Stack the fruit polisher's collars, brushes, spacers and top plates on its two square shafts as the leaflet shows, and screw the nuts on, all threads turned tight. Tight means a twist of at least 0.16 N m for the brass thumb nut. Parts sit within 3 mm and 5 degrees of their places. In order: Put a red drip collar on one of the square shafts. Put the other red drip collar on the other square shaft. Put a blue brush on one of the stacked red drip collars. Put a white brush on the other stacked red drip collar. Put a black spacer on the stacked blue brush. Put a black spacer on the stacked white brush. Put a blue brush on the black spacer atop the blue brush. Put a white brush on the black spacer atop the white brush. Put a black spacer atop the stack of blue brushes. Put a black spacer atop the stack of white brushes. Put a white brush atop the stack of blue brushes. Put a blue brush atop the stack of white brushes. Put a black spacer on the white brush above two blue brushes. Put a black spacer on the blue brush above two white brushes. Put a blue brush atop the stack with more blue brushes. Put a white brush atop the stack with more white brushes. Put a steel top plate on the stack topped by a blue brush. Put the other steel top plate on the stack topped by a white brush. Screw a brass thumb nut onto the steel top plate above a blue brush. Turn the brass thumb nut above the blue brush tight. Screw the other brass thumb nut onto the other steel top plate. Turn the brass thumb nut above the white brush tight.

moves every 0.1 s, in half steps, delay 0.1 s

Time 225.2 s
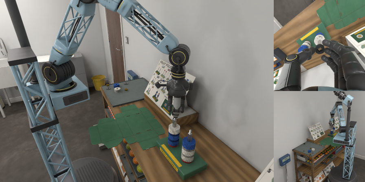C527 R548619431500600500519500598028t500475676i530517677m500526679r470518677e459482462

R499532498
R498526501500498500500m500489497
R498522501
R500522500
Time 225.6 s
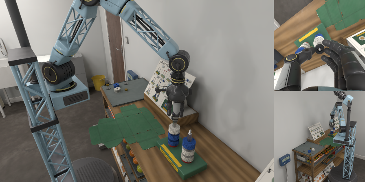C527 R548625431500600501517499598029t500475676i530517677m500526679r470518677e462485461

R500528500
R500540500
R500548500
R500542500
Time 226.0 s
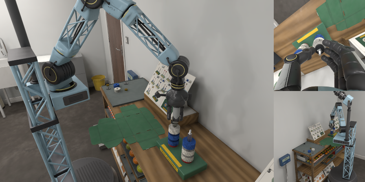C527 R548632431500600501517499598029t500475676i530517677m500526679r470518677e465488459

R500524500
R498508501
R498502501
hold
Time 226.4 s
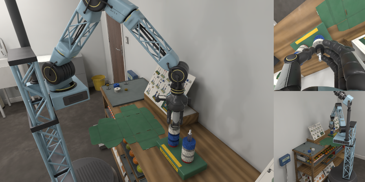C527 R548637431500600501517499598029t500475676i530517677m500526679r470518677e467490458

hold
Rt500505499m500491498
R500498500t500502499m500497499
Rt500499500m500501500
R500498500i500501500r500501500
R498494501t500499500i500502500m500501500r500502500
R500490500t500499500
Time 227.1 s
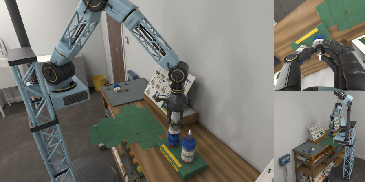C527 R548637431500600501517499598032t500473676i530518677m500528679r470518677e467490458

R500482500t500497500i500504500m500503500r500504500
R500480500t500493499i500509500m500505499r500509500
R500486500t500492499i500512501m500507499r500512501
Ri500510501m500504499r500510501
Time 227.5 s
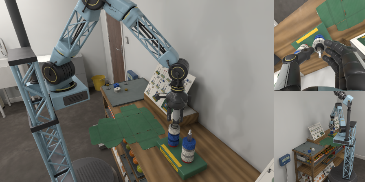C527 R548633431500600501517499598039t500469676i530524677m500531679r470525677e466489459

Rt500497500i500507501m500501500
Rm500499500
R498496501t500498500i500503500m500501500r500503500
R496482505t500496500i500504500m500503500r500505500
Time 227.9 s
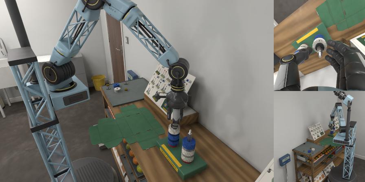C527 R548633431500600501517499598046t500465676i530533678m500534678r470532678e465488459

R491468513500496500500
R476456537500492500500
R461454561500490500500r500501500
R450460582499490498500
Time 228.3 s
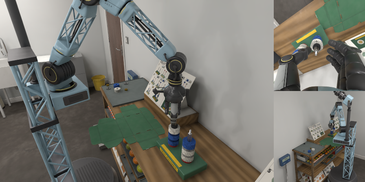C527 R545626436500600501514499599052t500462676i530536678m500536678r470537678e461484461

R445474592500490500500
R447486598501488502500
R450492599501488502500
R451496601501488502500
